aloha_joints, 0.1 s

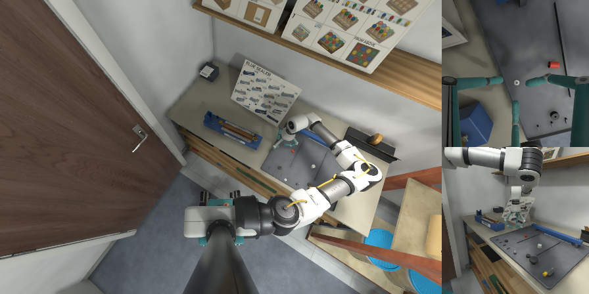R joints 70 73 -88 92 -98 73 13, 466 -418 35, 0 0 -100, -99 -12 0, 52, tips 0 -37 187, 26 15 173, -26 15 173. Torso joints 404. Base. Camera 44 -13 1103, 36 0 -93, -3 -100 -1
[1.215, 1.270, -1.530, 1.604, -1.702, 1.266, 0.230, 0.30, 0.000, -0.037, 0.187, 0.026, 0.015, 0.173, -0.026, 0.015, 0.173, 0.404, 0.000, 0.000, 0.000]

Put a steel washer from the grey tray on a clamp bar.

[1.208, 1.275, -1.529, 1.610, -1.707, 1.252, 0.285, 0.20, 0.000, -0.026, 0.167, 0.018, 0.011, 0.167, -0.019, 0.010, 0.168, 0.404, 0.000, 0.000, 0.000]
